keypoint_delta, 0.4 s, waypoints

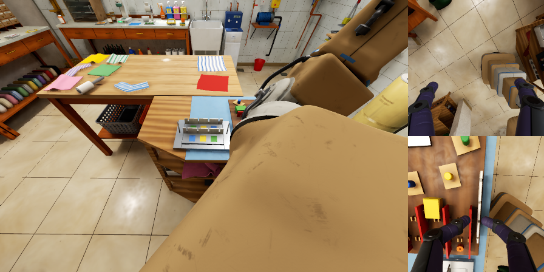R 395 427 372, 0 100 0, -1 0 -100, 18, tips 0 -18 146, 0 17 147. L -441 227 -209, 1 100 0, 50 0 87, 126, tips 0 75 146, 0 -74 147. Base. Head -60 50. Camera 565, 0 77 64, 100 0 0

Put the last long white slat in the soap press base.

R506503502499499495499499504i500500500 L507497502500501499499500499 B504506497
